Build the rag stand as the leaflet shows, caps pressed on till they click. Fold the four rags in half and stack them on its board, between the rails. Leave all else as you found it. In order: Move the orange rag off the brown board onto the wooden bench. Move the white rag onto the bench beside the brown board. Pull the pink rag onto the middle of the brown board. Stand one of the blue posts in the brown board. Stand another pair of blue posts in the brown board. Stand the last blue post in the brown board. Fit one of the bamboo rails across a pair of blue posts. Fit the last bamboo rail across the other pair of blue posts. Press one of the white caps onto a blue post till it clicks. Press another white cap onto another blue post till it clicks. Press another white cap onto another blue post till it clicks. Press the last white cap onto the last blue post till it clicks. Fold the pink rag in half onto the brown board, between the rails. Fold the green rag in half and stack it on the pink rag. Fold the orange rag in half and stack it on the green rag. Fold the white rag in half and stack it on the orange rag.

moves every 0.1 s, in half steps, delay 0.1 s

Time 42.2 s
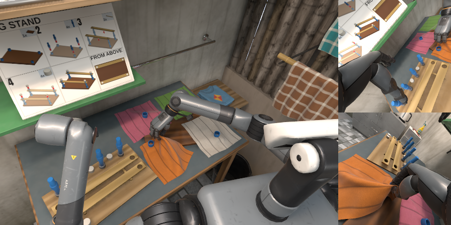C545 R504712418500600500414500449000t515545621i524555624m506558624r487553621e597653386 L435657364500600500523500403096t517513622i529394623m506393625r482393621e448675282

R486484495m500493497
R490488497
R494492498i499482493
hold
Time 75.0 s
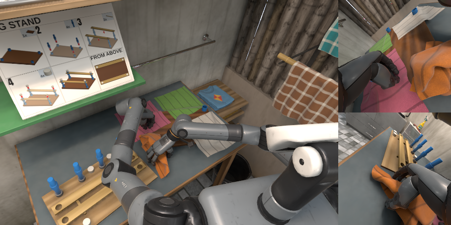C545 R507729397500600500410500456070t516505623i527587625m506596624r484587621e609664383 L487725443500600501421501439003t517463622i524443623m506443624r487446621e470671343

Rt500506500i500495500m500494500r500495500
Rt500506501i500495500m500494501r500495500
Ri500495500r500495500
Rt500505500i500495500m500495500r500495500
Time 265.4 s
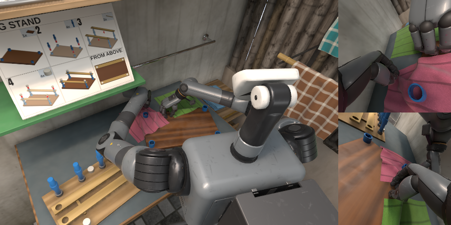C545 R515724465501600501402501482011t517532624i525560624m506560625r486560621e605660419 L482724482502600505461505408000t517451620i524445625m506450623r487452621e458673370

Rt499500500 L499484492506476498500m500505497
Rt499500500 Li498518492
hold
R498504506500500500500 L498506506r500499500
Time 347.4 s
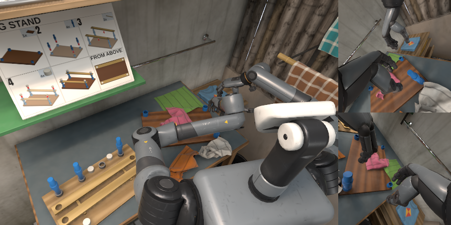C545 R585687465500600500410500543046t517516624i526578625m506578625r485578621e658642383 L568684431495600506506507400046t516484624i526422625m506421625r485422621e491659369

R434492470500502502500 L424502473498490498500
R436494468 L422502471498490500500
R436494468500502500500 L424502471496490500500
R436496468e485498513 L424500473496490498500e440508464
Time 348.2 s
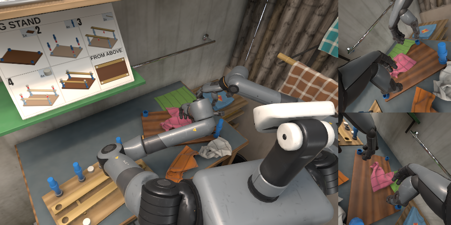C545 R555685449500600500411500545046t517516624i526578625m506578625r485578621e650644388 L532684418498600502522502402046t516484624i526422625m506421625r485422621e462665351

R438500464 L424500473498490500500
R438500464500502500500 L424500471496490498500
R438498464 L426500471496492498500
R438500464500502500500 L426500469498492500500
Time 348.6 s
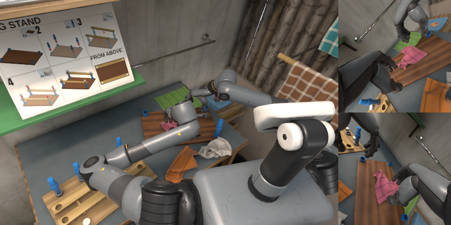C545 R544685443500600500412500547046t517516624i526578625m506578625r485578621e646645391 L518684412500600500528500404046t516484624i526422625m506421625r485422621e453666342

R436500464 L426502465498490500500e454486435
R438498464502502502500 L428502463500490500500e456482431
R438500462500504502500 L428500461500490500500e460480427
R438500464 L430500460498490500500e467480424
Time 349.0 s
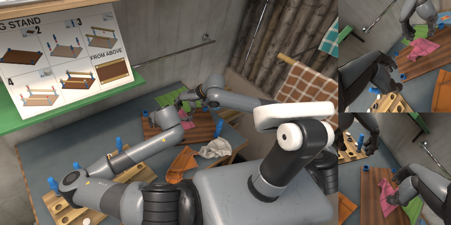C545 R530685435499600500412499548046t517516624i526578625m506578625r485578621e637648394 L502685405500600500535500406046t516484624i526422625m506421625r485422621e443663327

R438500464500502500500 L434500462500492500500e497530424
R438500464 L434500464502492502500e551612425
R438500464500502500500 L430500464500490502500e598654434
R438498464 L426500461498488502500e622640447
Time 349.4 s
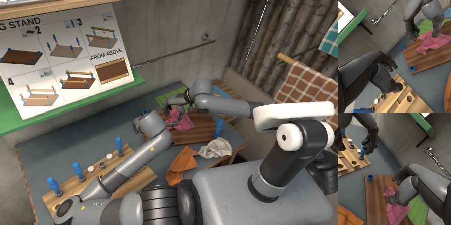C545 R514685426500600500413500550046t517516624i526578625m506578625r485578621e624650397 L485684395501600501542500409046t516484624i526422625m506421625r485422621e450680307

R440500464500502500500 L428502459498490502500e625608464
R440500464 L428504459500490502500e614578477
R438500464502502500500 L428502461500490502500e597554488
R436498464 L428502461498490502500e580536495
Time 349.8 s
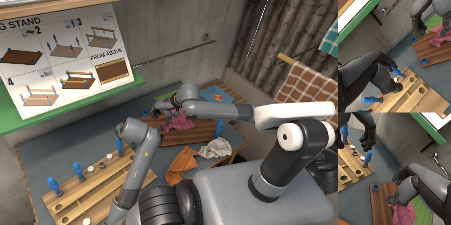C545 R503685419500600500414500551046t517516624i526578625m506578625r485578621e615651398 L471685387501600500548500412046t516484624i526422625m506421625r485422621e469696301

R438498464500502500500 L430502460498490502500e556522496
R438500464 L432502462500490502500e531512490
R438500462500502502500 L430502462500490502500
R438500464 L428502461498490502500
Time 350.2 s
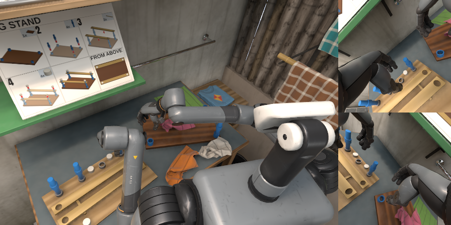C545 R487685410500600500415500552046t517516624i526578625m506578625r485578621e598650397 L453685377500600500555500416046t516484624i526422625m506421625r485422621e482702298

R436502464500502500500 L428500461500490500500
R436504470500504500500 L430502462500490500500
R435510478 L430504466500490502500
R435516488502502502500 L427510475500492502500
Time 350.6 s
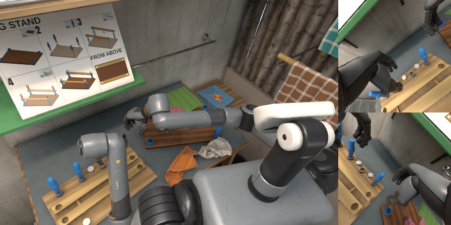C545 R473686404500600500416500554046t517516624i526578625m506578625r485578621e584649393 L438686369500600500561500421046t516484624i526422625m506421625r485422621e481701295

R434520494500504502500 L427518485500492500500
R440522500e441486474 L434524498500492500500
R450522503500502500500e451480477 L443526506
R462516504502502500500e463478482 L459522507500498502500
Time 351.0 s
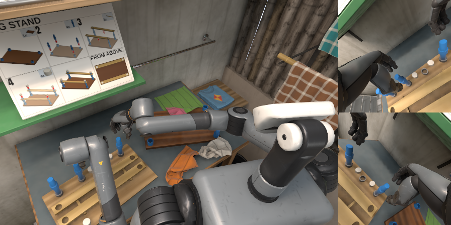C545 R461690403500600499417501556046t517516624i526578625m506578625r485578621e574648389 L425690367501600500564499424046t516484624i526422625m506421625r485422621e478700294

R474508502502502502500e475486486 L474514504500498502500
R488502501e490492495 L488506501
hold
hold
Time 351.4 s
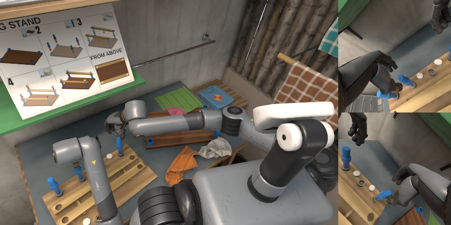C545 R457692403500600500418500557046t517516624i526578625m506578625r485578621e568644385 L419693368500600499565499424046t516484624i526422625m506421625r485422621e477700295

hold
R500508500 L502508502
R500516498e500498500 L502516502
R500526498e500488502 L502524502
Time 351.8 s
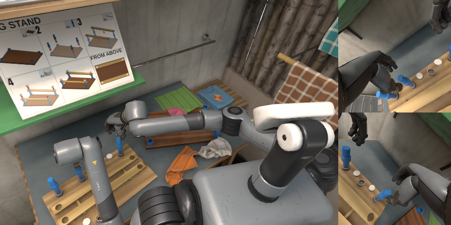C545 R457693403500600500418499557046t517516624i526578625m506578625r485578621e568645386 L420694368500600500565500424046t516484624i526422625m506421625r485422621e477700294

R500530500e498486502 L502530502
R502534500e498490502 L504534502
R502534498e496488502 L504532502502498500500
R502532500e496492500 L502528504
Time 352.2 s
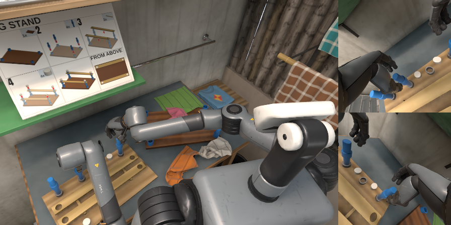C545 R457700403500600500417500556046t517516624i526578625m506578625r485578621e568642386 L420701369500600500565500424046t516484624i526422625m506421625r485422621e480701292

R500526500e496496498 L502524502
R500520498e496498498 L502520500
R500514498e496496498 L502514500
Re498494500
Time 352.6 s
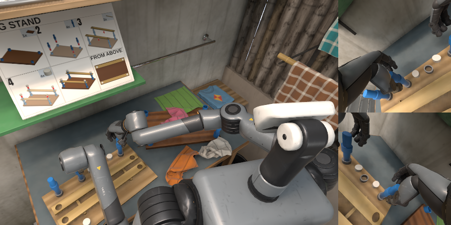C545 R457706403500600500418500557046t517516624i526578625m506578625r485578621e567641385 L421706369500600500566500425046t516484624i526422625m506421625r485422621e484702290

R502502500
hold
hold
Rt500505500i500497500m500497500r500497500 L500500500t500496500i500503500m500503500r500503500
Rt500507500i500495500m500495500r500495500 Lt500494500i500505500m500505500r500505500
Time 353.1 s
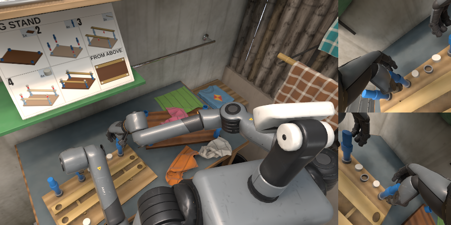C545 R457706403500600500418500557046t517516624i526578625m506578625r485578621e567640386 L421706369500600500566500425046t516484624i526422625m506421625r485422621e484702290

Rm500495500r500495500 Li500505500m500505500
Rt500505500i500495500m500495500r500495500 Lt500495500i499506500m500505500r500505500
Rt500505500i500495500m500495500r500495500 Lt500496500i499506500m500505500r500505500
Ri500495500m500495500r500495500 Lt500496500i499506500m500505500r500505500
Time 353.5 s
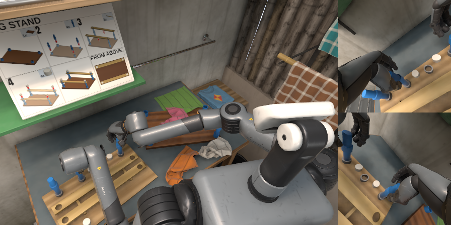C545 R457706403500600500418500557033t517523624i526573625m506572625r485573621e567640386 L421706369500600500566500425034t517478624i526428625m506427625r485427621e484702290

Rt500505500i500495500m500495500r500495500 Lt500496500i499506500m500505500r500505500
Rt500505500i500495500m500495500r500495500 Lt500496500i499506500m500505500r500505500
Rt500505500i500495500m500495500r500495500 Lt500496500i499506500m500505500r500505500
Rt500505500i500495500m500495500r500495500 Lt500496500i499506500m500505500r500505500
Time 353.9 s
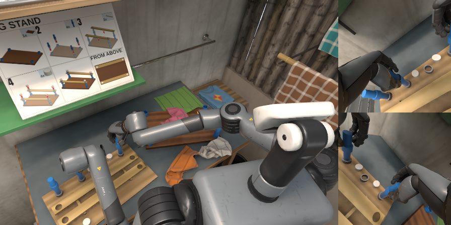C545 R457706403500600500418500557021t517528624i525566625m506566625r486566621e567640386 L421706369500600500566500425023t517474624i525436625m506434625r486433621e484702290

Rt500505500i500495500m500495500r500495500 Lt500495500i499506500m500505500r500505500
Rt500501499i500495500m500500499r500495500 Lt500495500i499507500m500506500r500505500
Rt500504499i500499500m500498499r500494500 Lt501494499i500504499m500502499r501507500
Rt501515496i500495498m500495498 Lt502483494i499509496m500504497
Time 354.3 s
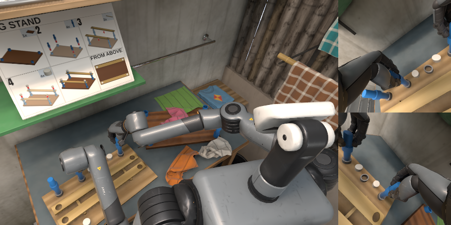C545 R457706403499600500418499557016t517530624i525562625m506563625r486560621e567640386 L421706369500600500566500425015t516471624i524442626m506438625r486440621e484702290

Rt502524492i499490496m500493498r500498500 Lt503472489i499513493m500507496r500504500
Rt503523492i499488496 Lt503473489i499515493
Rm500492497 Lt503481493i499512495m500507497
R500498500 L502498500i499513495m500508497
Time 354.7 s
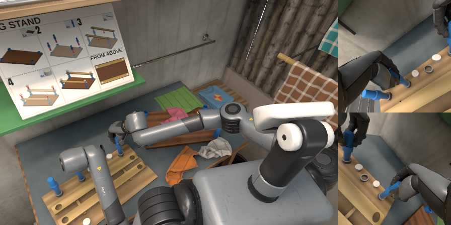C545 R457706403500600500418499557012t516533624i525562625m506563625r487556621e567640386 L421706369500600500566500425011t516467623i525442625m506438625r487445621e484702290

R500484500e498482502 L502486500t503481493
R500464500e498460506 L500470500t503480493
R502442500e501454510 L500450500t503479493i499514495
R508430502e509456515 L506440500
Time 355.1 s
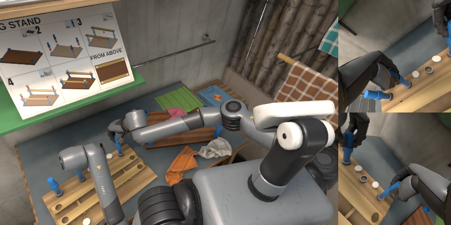C545 R457702403500600500418499557012t516534624i525562625m506563625r487556621e567636386 L421703370500600500566500425011t516468623i525442625m506438625r487446621e483701291

R527438516498502500500t503522492i499487495m500491497 L520442505t504478492i499514494e479494523
R550456529498506500500 L539454510m500509496
R566476536500508498500t504525490i499485494m500490496 L555472515
R570488538500510498500t504522492i499487495m500491496e560504532 L563486516
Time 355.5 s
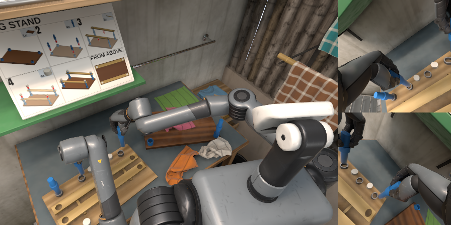C545 R462690406499600500419500558012t516533624i525561625m506562625r487556621e573627391 L425691371500600501566501425011t516468623i524442625m506438625r487446621e479700296

R570488540500510500500t504525490i499486495m500490496 L565492518t504476490i499516493
R568490538498508500500t505527489i499484494 L565494518498502500500t504473489i499517493m500510496
R570492540498508498500t505529488m500489496 L565494518t504474489
R570494540500510498500 L563494520
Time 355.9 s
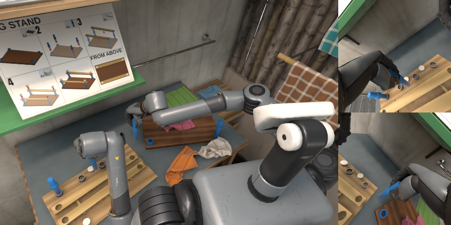C545 R478687415500600500423500564012t516534624i525561625m506562625r487556621e588628398 L439689375499600500565500424011t516467623i524442625m506438624r487446621e482702297

R567494542500510500500t504522492i499487495m500491496 L563494526500498498500
R565496544500510500500t504520493i499488496e558490510 L558496532500496498500
R565498546500510498500 L554498537500494500500
R565500548498510498500m500492497 L551500543500494500500
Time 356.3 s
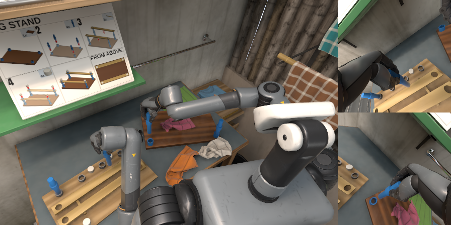C545 R492686424500600500428500569012t517534624i525561625m506562625r487556621e601627401 L452688380500600500566500425011t516467623i525442625m506437625r487446621e484703301

R565500548498510500500 L551498545500494498500
R565500546500510500500 L551498545500494498500
R565500546500510500500 L551498543500494500500
R565500546500510498500e544494497 L549498543500494500500
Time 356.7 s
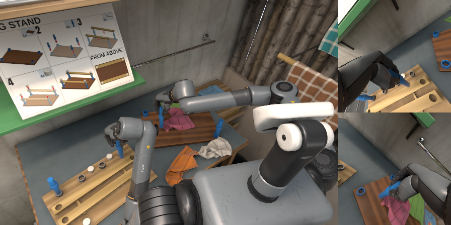C545 R507686434500600499434500575012t517533624i525562625m506562625r487556621e613626401 L463688390500600500570500429011t516467623i525442625m506437625r487446621e485702310

R565500546500510498500e544486495 L549500543500494500500
R563498546500510500500 L551500543500494500500e501492540
R565498548500510500500 L551500543500494500500e491488542
R565500548500510500500 L549498543500494500500e497486542
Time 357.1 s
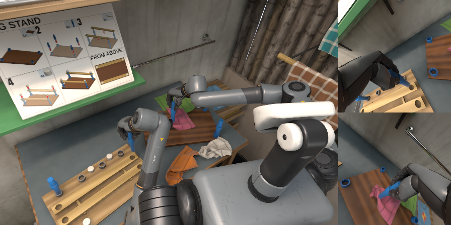C545 R521686445500600499439501580012t517533624i525562625m506562625r487556621e623625400 L474688400500600500573500432011t516467623i525442625m506437625r487446621e487701319

R565502546500510500500 L549498543500494498500e511488543
R565500546500510498500 L551498543500494498500e531490544
R565498546500510498500 L551498545502492500500e543492543
R565500546500510500500 L551498545502492500500e546490541
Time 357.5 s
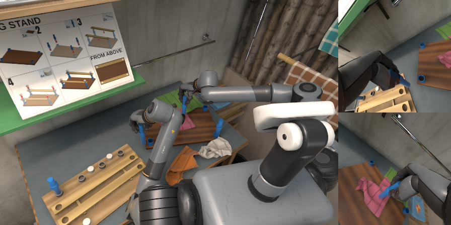C545 R535686455501600499446501584012t517533624i525562625m506562625r487556621e631624398 L485687409500600499577500436011t516467623i525442625m506437625r487446621e490698328

R565500548500510500500 L551500543500494500500e542486539
R563502548500510500500 L549500543500494500500e538484538
R559508550500508500500 L549498543502494500500
R557514554500508500500 L547498545502494500500
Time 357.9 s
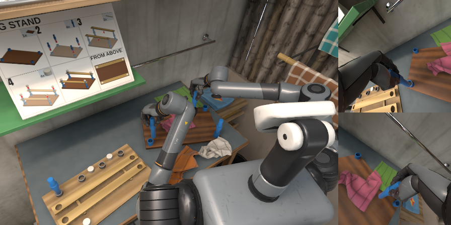C545 R549687466500600499452501588012t517533624i525562625m506562625r487556621e637623396 L497687419500600499580500440011t516467623i525442625m506437625r487446621e499695337

R555518556502508500500t503521492i499487495m500491496 L535500552500490498500e517472543
R551522555502506500500 L520502559500488498500e497464548
R545520551500504500500t503520493 L500502564500486500500e493462548
R539516543500504500500t503523491i499486495 L486502565502486500500t505475490m500511495e499462544
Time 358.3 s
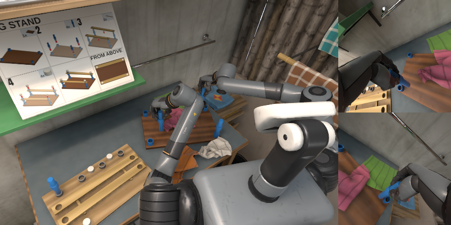C545 R561690478500600500457500590012t517533624i525561625m506562625r487556621e638626396 L505687431500600499584500446011t516467623i525442625m506437625r487446621e502689347

R530512532500504498500t503526490i499485494m500490496 L484502563502486498500
R521508521t503524491 L484502563502486500500
R511504511502502500500t503520493i499488496m500492497 L480502563502486500500
L474504563502488500500
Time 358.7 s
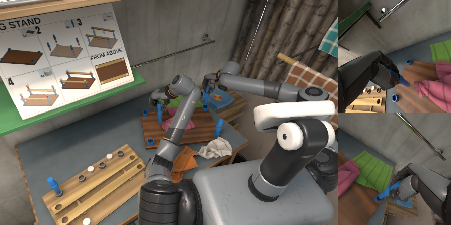C545 R568693485501600499459501591012t517534624i525561624m506562625r487556621e637627397 L502688445500600499590500456011t517467623i525442625m506438624r487446621e503680356

L466508556502492500500
Rm500491496 L457512549502496500500
L451514547
L449514543
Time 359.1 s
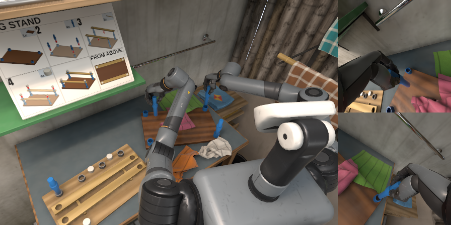C545 R569694486500600500460500591012t517533624i525561625m506562625r487556621e637628396 L495690457500600499592500462011t517467623i525442625m506438624r487446621e503671364

L453514539
L460512534
L470508524
L479504517
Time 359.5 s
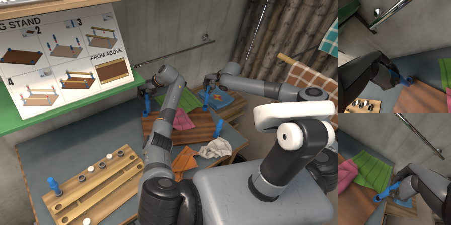C545 R568694486500600500459500591012t517533624i525561625m506562625r487556621e637628396 L485693466500600499592500462011t517467623i525442625m506438624r487446621e501663368

L487502509
hold
hold
hold
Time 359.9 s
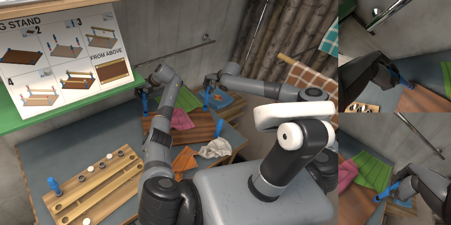C545 R568694486500600500459500591012t517533624i525561625m506562625r487556621e637628396 L482694469500600500592500462011t517467623i525442625m506438624r487446621e500661369

R500500496 L502500498500500502500
R500504494502500500500 L504502498502498504500
R502508492506500500500 L506506496504500506500
R503508490508500502500 L508508497503500508500
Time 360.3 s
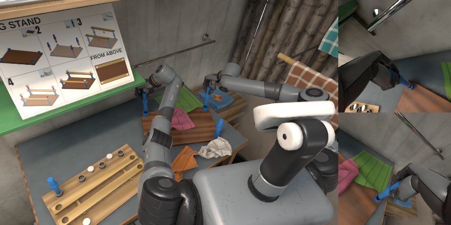C545 R568694485500600501459499591012t517533624i525561625m506562625r487556621e638628396 L483694468498600501593502462011t517467623i525442625m506438624r487446621e501661369

R503508490506500502500 L508508497501500508500
R502508492506500502500 L508506497502500506500
R502506494 L504506498502500506500
R500504494502500500500 L502504498
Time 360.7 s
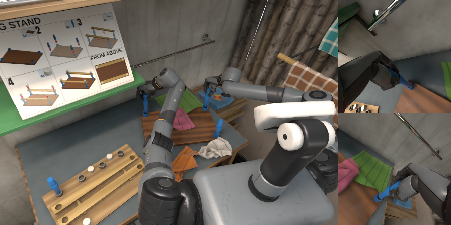C545 R569696483499600506459494591012t517533624i525561625m506562625r487556621e641629395 L484696468492600503592508462011t517467623i525442625m506438624r487446621e501664368

R500502496
hold
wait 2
R500500500 L500502500
R500504500 L500504500
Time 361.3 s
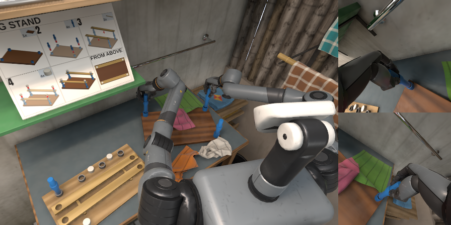C545 R569697483499600506459494591012t517533624i525561625m506562625r487556621e642630394 L484696468491600503592509462011t517467623i525442625m506438624r487446621e502664368

R500508500 L500508500
R500510500 L500510500
R500508500 L500510498
R500508498 L500508498
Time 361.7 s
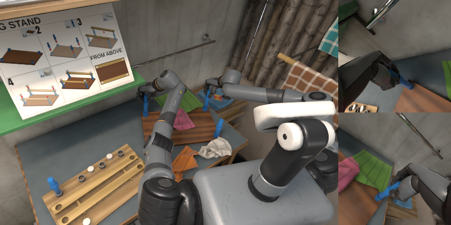C545 R569698483499600506459494591012t517533624i525561625m506562625r487556621e642631395 L484698468491600503592509462011t517467623i525442625m506438624r487446621e502665368

R498508498 L500508500
R498508498 L500508500
R500508500 L500508500
R500510500 L500508498
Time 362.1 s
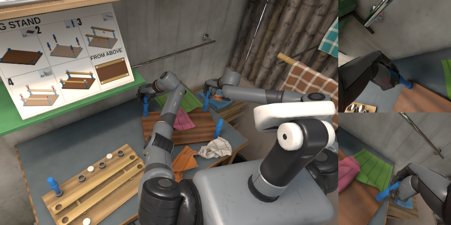C545 R569700483499600506459494591012t517533624i525561625m506562625r487556621e641632395 L484700468491600503592509462011t517467623i525442625m506438624r487446621e502665367

R500510500 L500508498
R500508498 L500508500
R500508498 L500510500
R500508500 L500508500
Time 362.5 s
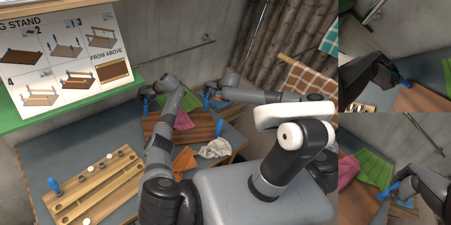C545 R569702483499600506459494591012t517533624i525561625m506562625r487556621e641633395 L484702468491600503592509462011t517467623i525442625m506438624r487446621e502666367

R500508500 L500508498
R500508500t504519493i499487495 L500508498
R500506500 L500506500
Rt504521493m500491496 L500504500
